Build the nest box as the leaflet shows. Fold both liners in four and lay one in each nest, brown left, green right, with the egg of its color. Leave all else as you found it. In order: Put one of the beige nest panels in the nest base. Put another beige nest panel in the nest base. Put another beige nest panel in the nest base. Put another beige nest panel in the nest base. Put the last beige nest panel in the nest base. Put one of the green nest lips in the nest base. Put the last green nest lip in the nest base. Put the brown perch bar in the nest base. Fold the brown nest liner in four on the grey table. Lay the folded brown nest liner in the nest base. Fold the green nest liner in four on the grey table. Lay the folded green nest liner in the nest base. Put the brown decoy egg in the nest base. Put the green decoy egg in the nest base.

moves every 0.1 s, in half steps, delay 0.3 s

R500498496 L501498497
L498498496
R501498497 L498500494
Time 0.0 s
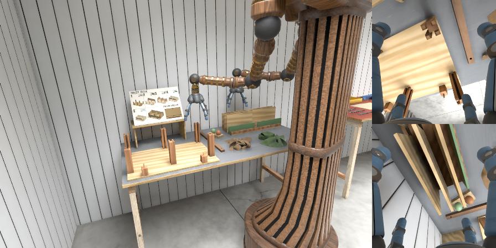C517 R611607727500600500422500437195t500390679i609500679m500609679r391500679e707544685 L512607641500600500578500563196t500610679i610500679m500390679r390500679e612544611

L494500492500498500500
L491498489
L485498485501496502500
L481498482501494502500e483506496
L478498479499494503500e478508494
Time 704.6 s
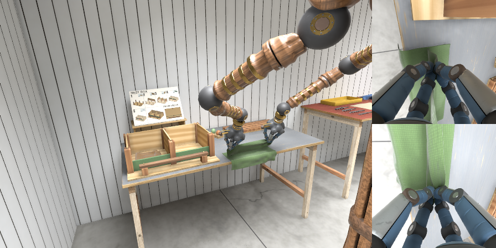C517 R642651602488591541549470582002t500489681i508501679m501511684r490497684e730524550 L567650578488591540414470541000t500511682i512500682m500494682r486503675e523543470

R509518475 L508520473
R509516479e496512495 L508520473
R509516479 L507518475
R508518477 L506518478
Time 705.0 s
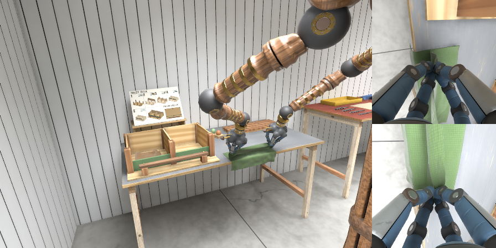C517 R644657596488591541549470582002t500490681i508501679m501511684r490497684e733528548 L569656572488591540414470541000t500511682i512500682m500494682r486503675e523547466

R509518479e509530485 L507518480
R507516480e512534482 L507516480
R505514481e510530483 L507516480
R506512484e503522488 L505514481
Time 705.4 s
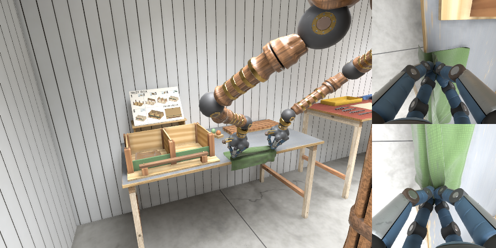C517 R645660592488591541549470582002t500490681i508501679m501511684r490497684e734530547 L570659568487591540414470541000t500511682i512500682m500494682r486503675e523549464

R505510487e499514492 L504514483
R504508490 L503510488
R503506492 L502506490
L501502493
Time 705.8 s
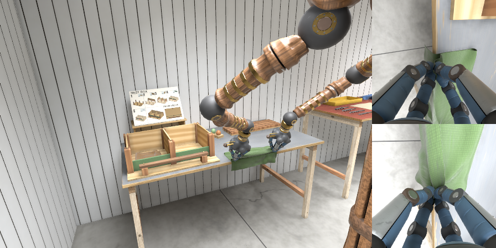C517 R646664588488591541549470582002t500490681i508501679m501511684r490497684e737536543 L572663564487591540414470541000t500511682i512500682m500494682r486503675e524551462

R501500497
hold
hold
R501498497
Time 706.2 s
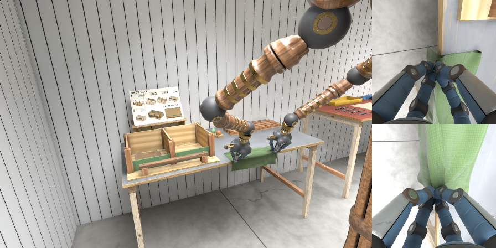C517 R647665587488591541549470582002t500490681i508501679m501511684r490497684e737538542 L572665562487591540414470541000t500511682i512500682m500494682r486503675e524553460

hold
hold
hold
hold
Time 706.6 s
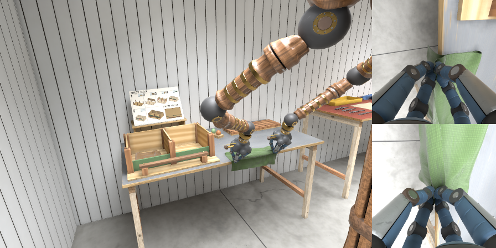C517 R647665587488591541549470582002t500490681i508501679m501511684r490497684e737538542 L572665562487591540414470541000t500511682i512500682m500494682r486503675e524552460

hold
hold
hold
hold
